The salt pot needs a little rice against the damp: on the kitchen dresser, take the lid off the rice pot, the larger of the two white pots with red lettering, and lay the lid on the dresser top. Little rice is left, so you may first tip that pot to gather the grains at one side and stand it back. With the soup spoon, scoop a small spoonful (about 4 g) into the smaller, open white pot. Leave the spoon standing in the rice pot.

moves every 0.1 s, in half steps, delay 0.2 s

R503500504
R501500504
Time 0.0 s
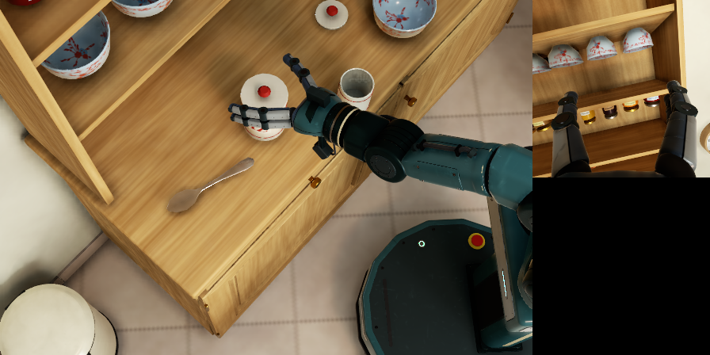C571 R502761376422529555439483422106t500437622i510562623m490562623e591717320

R499504504496502503500
R495512507490504503500
R492522511485506506500
R486532514479510509500e472504512
R485540519471512510500e462502518
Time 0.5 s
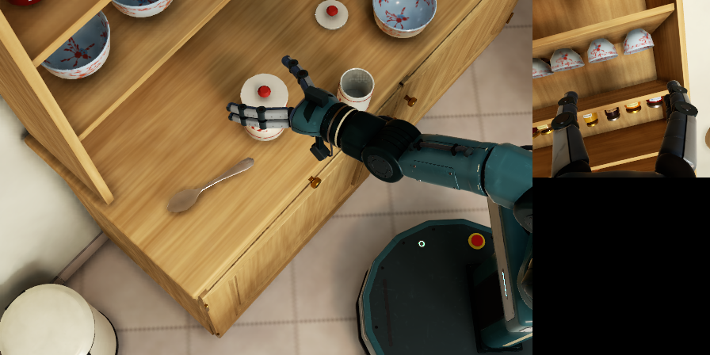C571 R501763377422530555438479424106t500437622i510562623m490562623e590718321

R481548523466516513500e459504520
R480556527462520516500e456512527
R482562529458522518500e449512534
R485568533454526519500e445510539
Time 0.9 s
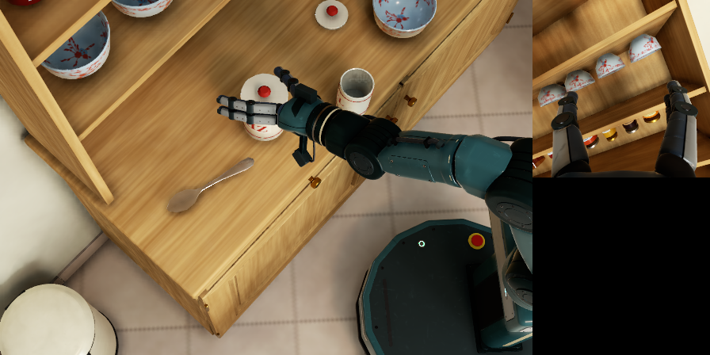C571 R498771380425535556434461436106t500437622i510562623m490562623e582719325

R486576539451530522500e442514545
R491580544447534524500e439518554
R497582547445538525500e440520560
R504586550445544527500e441522564
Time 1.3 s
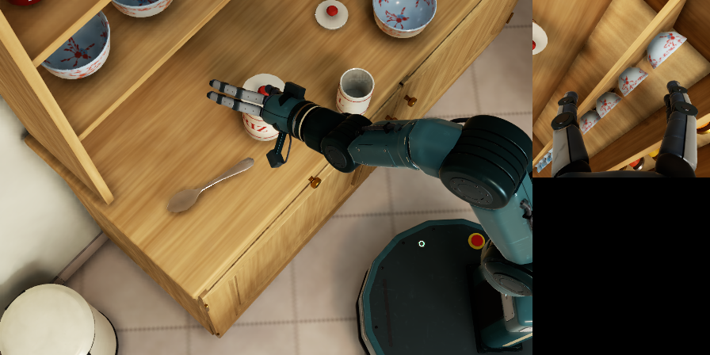C571 R494788388431545557432432473106t500437622i510562623m490562623e570722333

R512588553445548527500e442524572
R523586555446550529500e449526577
R529584554448552530500e455530576
R532578550452550530500e461528577
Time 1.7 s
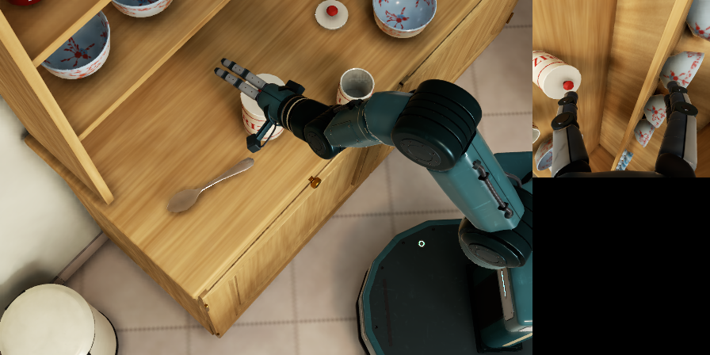C571 R495807398441556558447419525106t500437622i510562623m490562623e557727347

R531566542456546529500e467526576
R524552535464538528500e476522566
R516538524470530529500e482520555
R508528515474522528500e487518548
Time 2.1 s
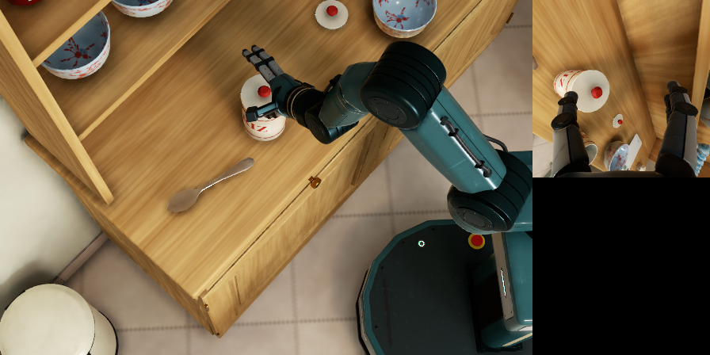C571 R500822407449564557477425562106t500437622i510562623m490562623e548732363

R507520507478516526500e492516542
R507516503480512525500e497514535
R510514498478510526500e501514532
R512512496477510524500e502514528
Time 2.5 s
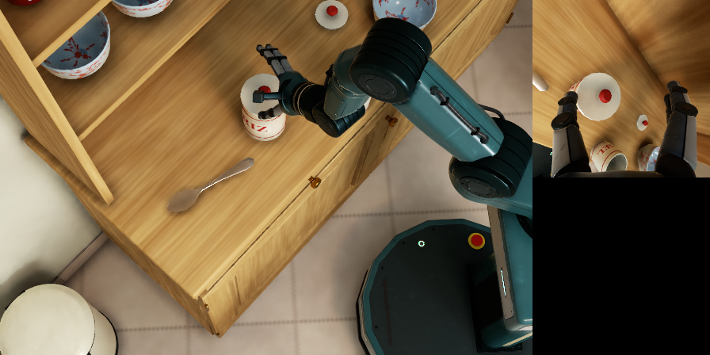C571 R502829411446564554506439579106t500437622i510562623m490562623e545736374

R515512494479510521500e506516523
R517512493479508519500
R521510493478506517500
R519508489480506517500
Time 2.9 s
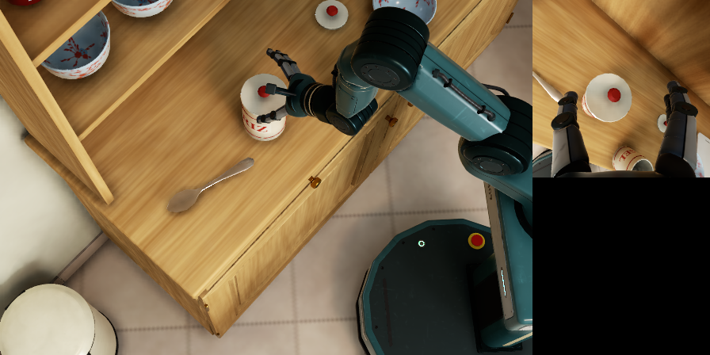C571 R504832410439563548521455587106t500437622i510562623m490562623e546739380

R518506487482506515500e514510512
R519506489484504513500e514508510
R519504493485504510500
R515502492489504508500
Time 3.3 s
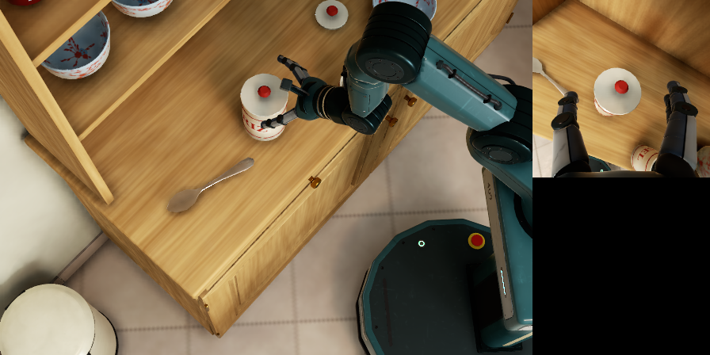C571 R508834408434562542530471591106t500437622i510562623m490562623e548741384

R511502492491502505500
R507502495495502505500
R506500497
R506500497498500500500
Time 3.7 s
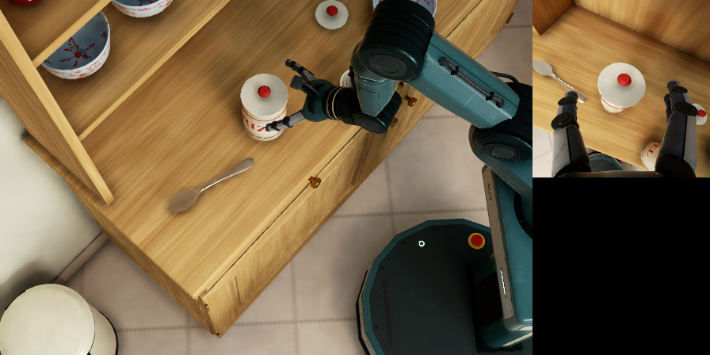C571 R511835407431562538533480592106t500437622i510562623m490562623e549743386

R504498497
hold
hold
hold
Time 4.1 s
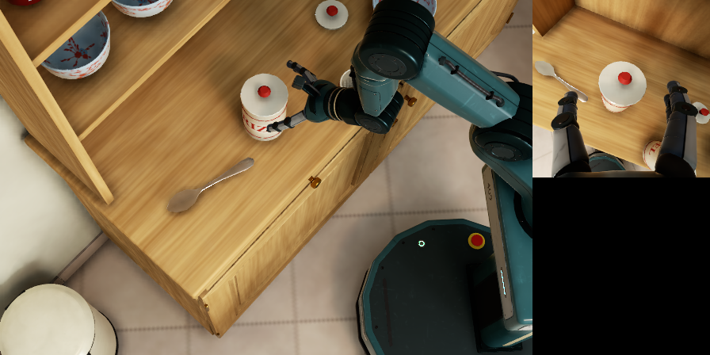C571 R511835407431562538534481592106t500437622i510562623m490562623e549743386

hold
R504498499
hold
R504498497
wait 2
Rt500501500i500499500m500499500
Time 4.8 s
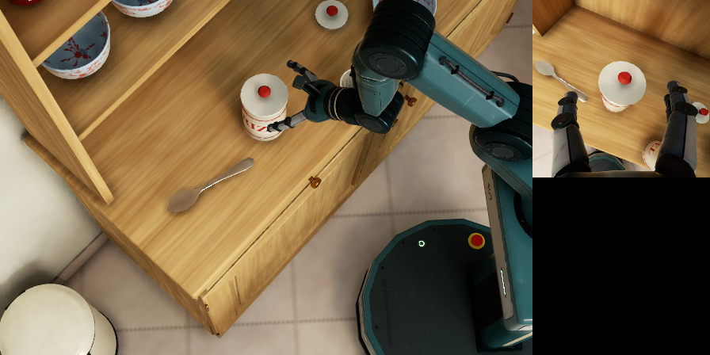C571 R511835407431562538534481592106t500437622i510562623m490562623e549743386

R497504505t500509500i500491500m500491500
R491508509t500512500i500488500m500488500
R489512510t500511499i500489499m500489499
R489510510t500508499i500490499m500490499
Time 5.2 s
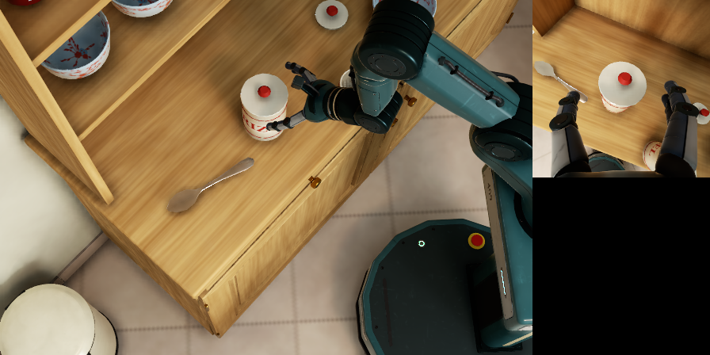C571 R510836407431562538534481592100t500442623i510557624m490557624e549743386

R489510510t500506500i500489500m500489500
R489510510t500506500i500488500m500488500
R489512510t500506500i500488500m500488500
R489512510t500507500i500488500m500488500
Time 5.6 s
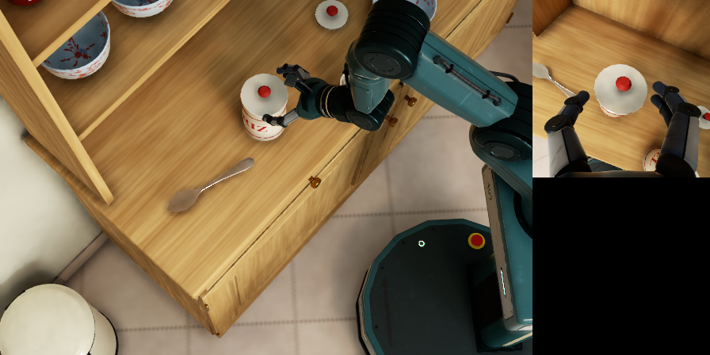C571 R507839410431562538534481592076t500453622i510543623m490543623e548746388

R489510510t500508500i500488500m500488500
R491510507t500509500i500488500m500488500
R493506505t500509500i500495500m500495500
R494504503t500509500i500495500m500495500
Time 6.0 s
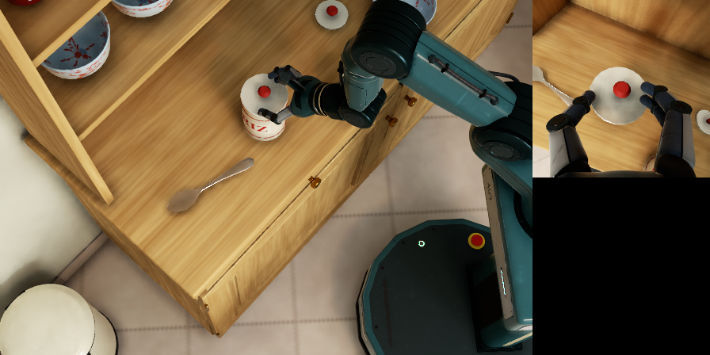C571 R505841412431562538534481592054t500461622i510529623m490529623e547749389

R494504503t500512500
R496506503t500503499i500496499m500496499
R498502500t500510498i500490498m500490498
Rt500502500i500499500m500499500
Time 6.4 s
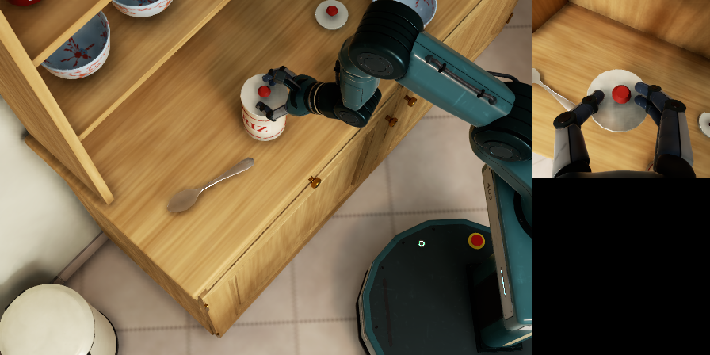C571 R503843413431562538534481592038t500471622i510523623m490523623e546750390

Rt500511498i500494499m500494499
Rt500501501i500499501m500499501
Rt500503501i500497501m500497501
Rt500502501i500497501m500497501
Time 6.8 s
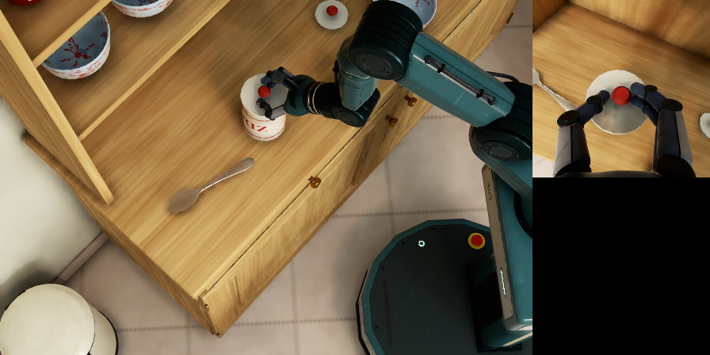C571 R503843413431562538534481592023t500480621i510517622m490517622e546751390

Rt500504500i500496500m500495500
Rt500505500i500495500m500499500
Rt500499500i500495500
Rt500504499i500497499m500495499
Rt500513495i500491496m500488496
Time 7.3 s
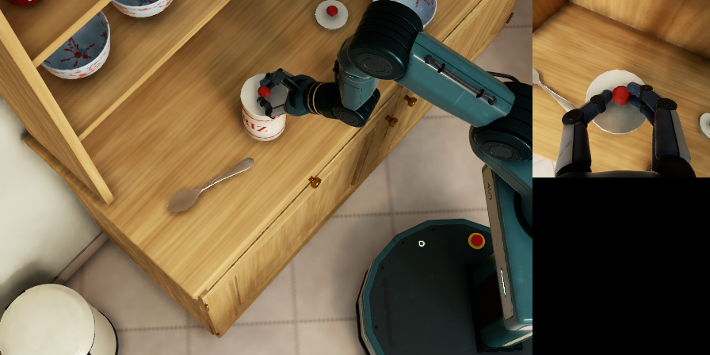C571 R503843413431562538534481592019t500482623i510513624m490516624e546751390

R502494500t500519492i500487494m500484494
R502460500m500486494
R502428500t500519492i500487495m500485494
R506442497t500521490i500485493m500483493
R506476497t500522489i500482492m500483493
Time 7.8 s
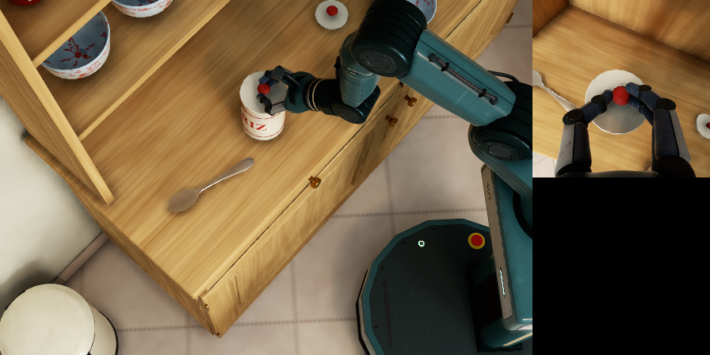C571 R502838413431562538534481592014t500484622i510512623m490513623e547748389

Rt500523488i500481491
Rt500517492i500485493m500489495
R500500498t500516493i500485494m500490496
hold
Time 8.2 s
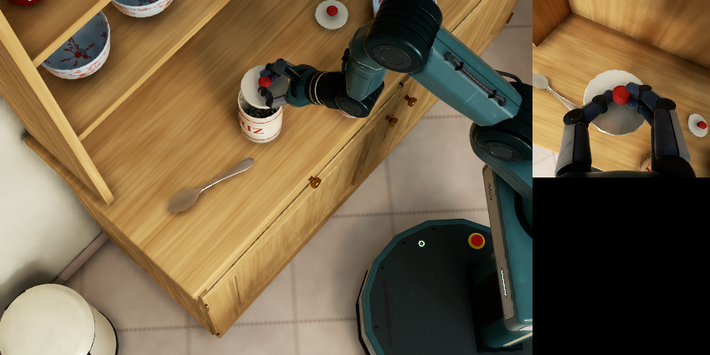C571 R503833413431562538534481592013t500485621i510512623m490511622e551741388

hold
hold
hold
R500500528500484502500
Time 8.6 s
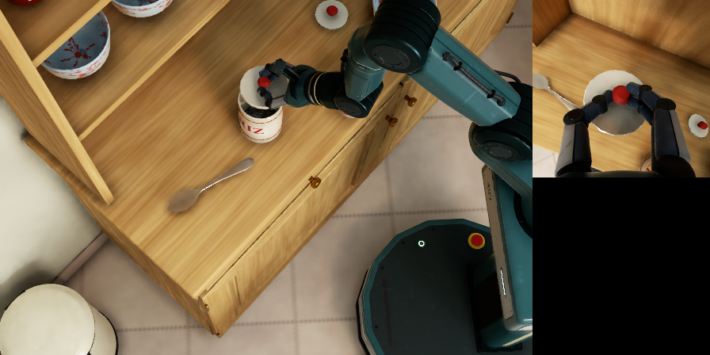C571 R503833413431562538534481592013t500485621i510513623m490511622e551741388

R497498559500468502500
R501498575500462500500t500517492i500484492m500489496
R502498577500462500500t500519491i500482491m500487495
R501498573500462500500t500521489i500480490m500485494
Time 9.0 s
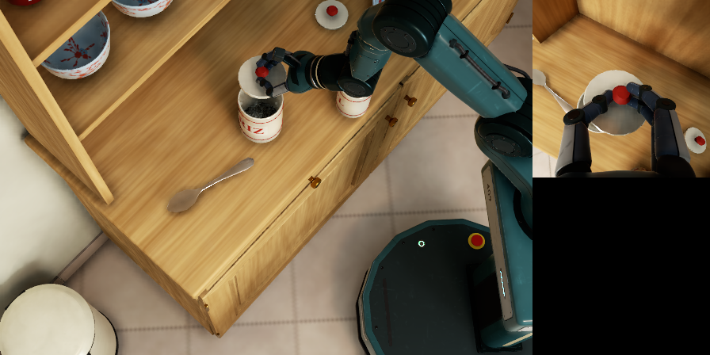C571 R502833419427561530523481595013t500485621i510513623m490511622e555743395

R500500569500462500500t500522489i500479490
R501514562500466500500
R503534556500472500500
R501566536500484500500
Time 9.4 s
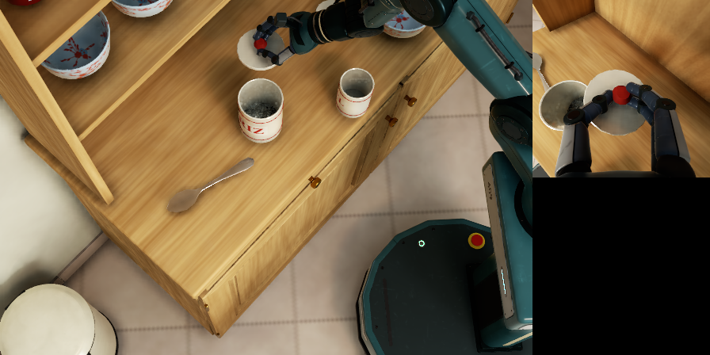C571 R501834436421562506493481598013t500485621i510513623m490511622e565748410

R503592518
R501602508502498502500
R503604506
R502604502
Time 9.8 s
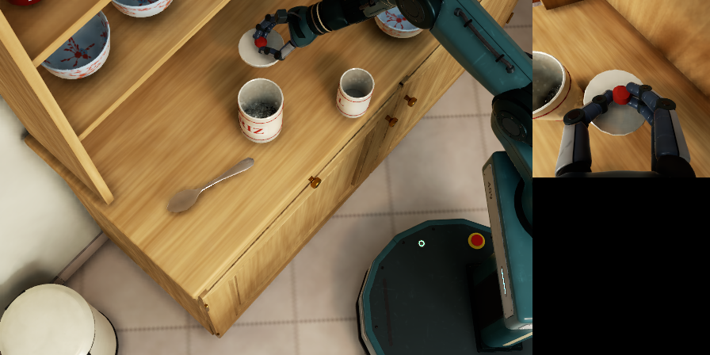C571 R501850443421562498483482597013t500485621i510513623m490511622e567765419

R502598500
R502568498
R502534498t500517493i500484493m500488496
R502510498t500506498i500494498m500496499
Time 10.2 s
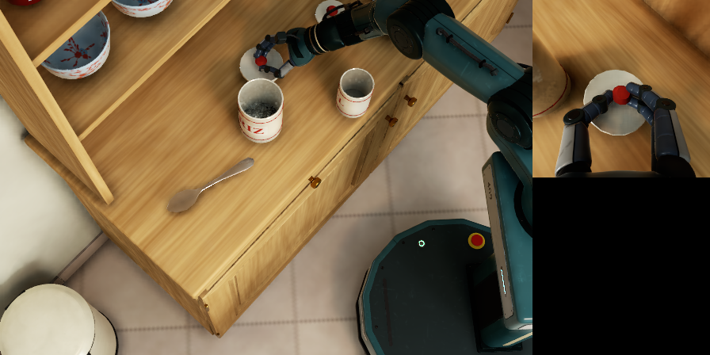C571 R501871444421561497482481597013t500485621i510513623m490511622e568788418

Rt500499500i500501500m500501500
Rt500498500i500502500m500502500
Rt500497500i500503500m500503500
Rt500496500i500504500m500504500
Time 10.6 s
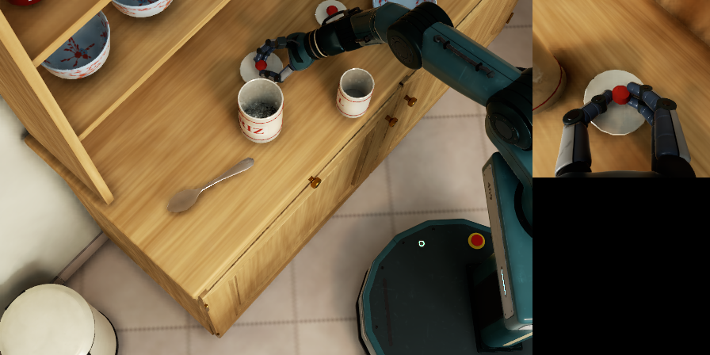C571 R501874444421561498483481597016t500483622i510514624m490513623e568794416

Rt500489500i500512499m500514500
Rm500514500
Rt500495500i500507500m500509500
Rm500503500
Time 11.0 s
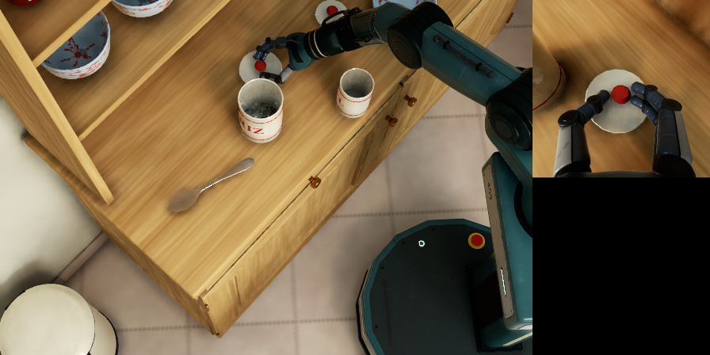C571 R501874444421561498483481597031t500476622i510521623m490521623e568794416

hold
hold
R514474498t500497500i500503500m500502500
R530450495t500495500i500505500m500504500
R547442487498504500500t500490500i500510500m500510500
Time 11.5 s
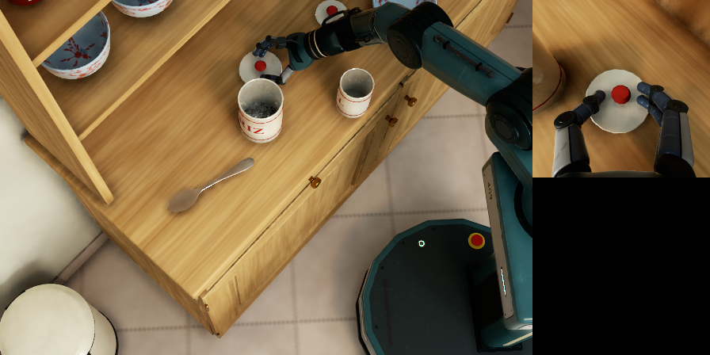C571 R501874444421561498483481597039t500473622i510526623m490526623e568794416

R561450475498506502500
R575462460497510505500
R586470451497512505500
R591474446497514505500
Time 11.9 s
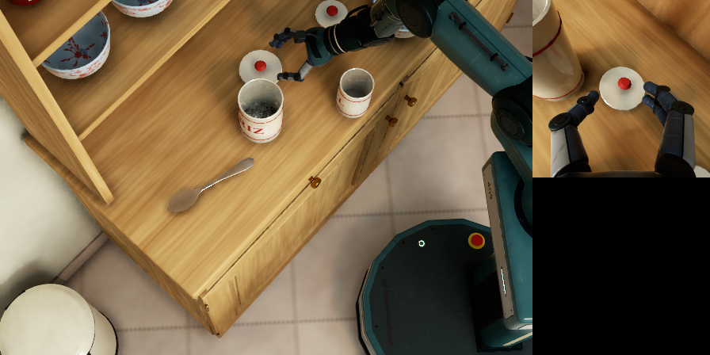C571 R510864442421561500486481597055t500465622i510534623m490534623e570777422

R586476442495514507500t500496500i500504500m500504500
R563478436493518509500t500488500i500512500m500512500
R536480432491524509500t500480500i500520500m500520500
R506484434491528509500t500480501i500519500m500519501e452512467
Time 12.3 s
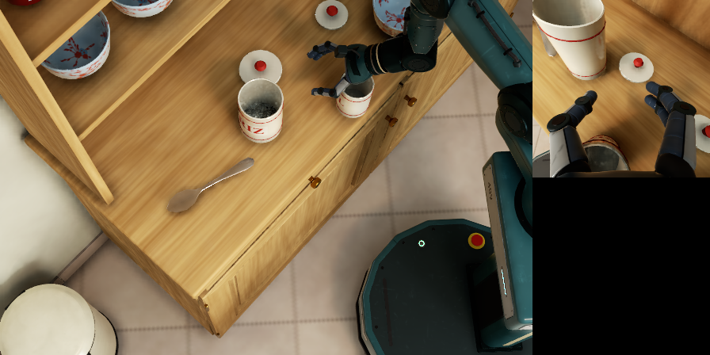C571 R530857429418557508499484599063t500461622i510538623m490538623e575767425

R483488442492532511500i500514500m500513501
R465492445492534511500t500493499i500509499m500508499
R451494445492534511500t500496499m500504499
R443494444492534513500
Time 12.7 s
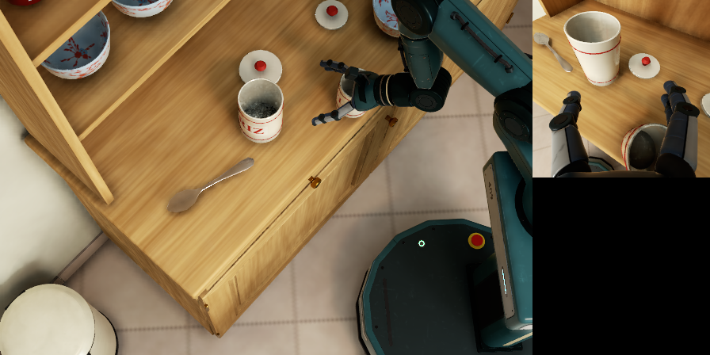C571 R531854418417553521518490598105t500440623i510559624m490559624e566769419

R447494445494532513500
R468494464495520509500
R492496485498508502500
hold
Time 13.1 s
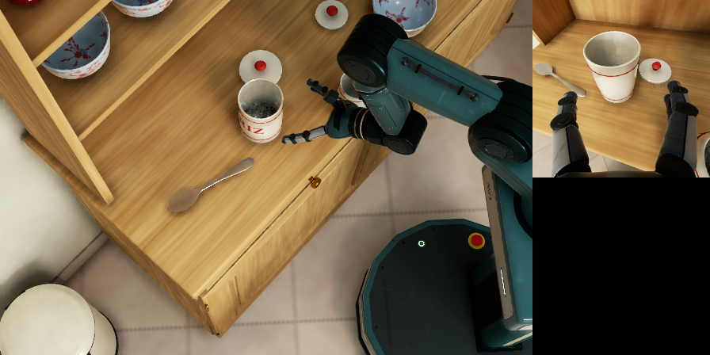C571 R519853406420547538543499590106t500436622i510563623m490562623e545774398

hold
hold
hold
R498498498
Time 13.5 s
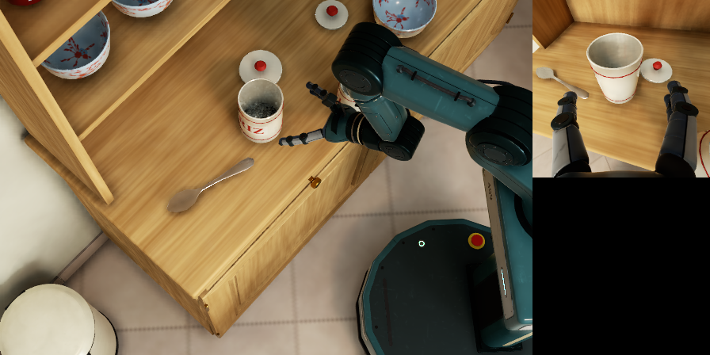C571 R519852405421547540545500589106t500436622i510563623m490562623e543774394

R498498498
hold
hold
hold
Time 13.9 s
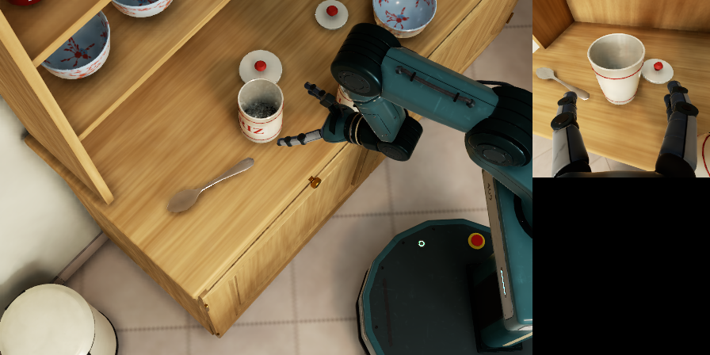C571 R518852405421547540545500589106t500436622i510563623m490562623e542773394

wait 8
R481508505
R461518512
R454522515
R454524515
R454524517
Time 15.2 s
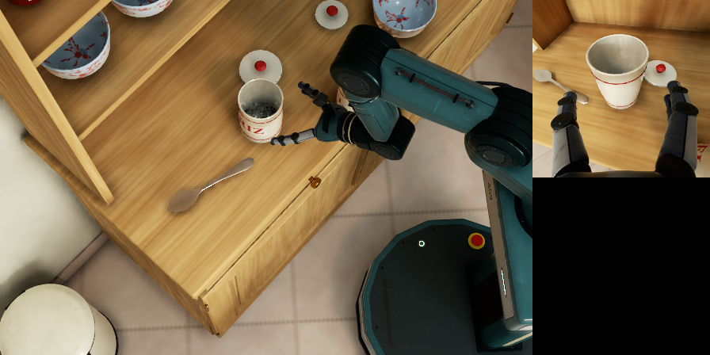C571 R514855407421547540545500589106t500436622i510563623m490562623e542774393

R461522520
R470518517
R479512511
R490504503
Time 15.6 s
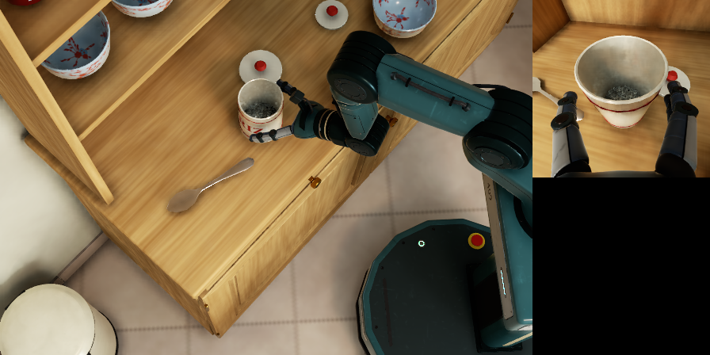C571 R504860411421547540545500589106t500436622i510563623m490562623e541777392

hold
hold
Rt500505500i500496500m500495500
Rt500513500i500488500m500487500
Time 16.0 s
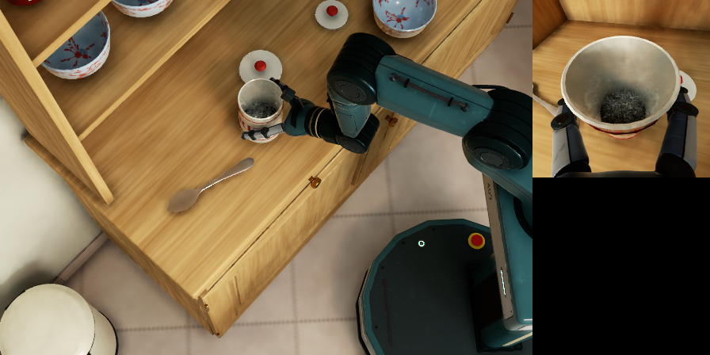C571 R501862412421547540545500589106t500436622i510563623m490562623e541778392

Rt500512500i500488500m500488500
Rt500510500i500489500m500489500
Rt500507500i500489498m500492498
Rt500504500i500493498m500502500
Rt500501502i500498501m500495502
